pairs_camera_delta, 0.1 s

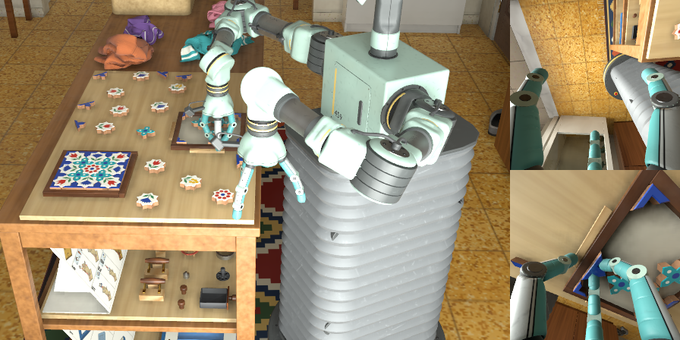R -104 -87 1948, -1 84 54, -3 -54 84, 30, tips 0 -37 147, 15 7 146, -14 6 147. L 12 49 1393, -1 84 54, -42 -49 76, 142, tips 0 82 147, 71 -41 147, -71 -41 147. Base. Camera 1018, 1 -84 -54

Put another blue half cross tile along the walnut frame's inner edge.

R: position x=+0 y=+0 z=+0 grip=-15 thumb thumb_x=+0 thumb_y=+0 thumb_z=+0 index index_x=-3 index_y=-1 index_z=-1 middle middle_x=+4 middle_y=+0 middle_z=-1 | L: position x=+0 y=+0 z=+0 rotation rx=+0.1 ry=+0.0 rz=+0.0 | base forward=+0 left=+0 turn_left=+0.0
